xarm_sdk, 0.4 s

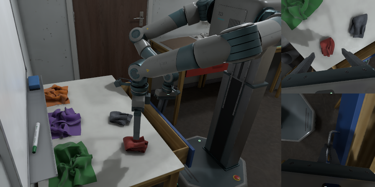R 383 -130 696, 19 1 -98, 98 0 19, 12. L 675 154 893, 0 0 -100, -46 -89 0, 118. Base. Camera 998 811 1469, -39 -78 -49, -90 42 5
right.set_servo_cartesian([383.4, -130.1, 695.7, 169.3, -0.2, 90.3])
right.set_gripper_position(78)
left.set_servo_cartesian([674.5, 154.4, 892.5, -179.8, 0.0, -27.3])
left.set_gripper_position(786)
base.move(0.0, 0.0, 0.0)

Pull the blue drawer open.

right.set_servo_cartesian([337.6, -130.3, 695.0, 169.9, -0.3, 90.3])
right.set_gripper_position(39)
left.set_servo_cartesian([674.5, 154.3, 892.5, -179.8, 0.0, -27.3])
base.move(-0.1, 0.0, 0.0)
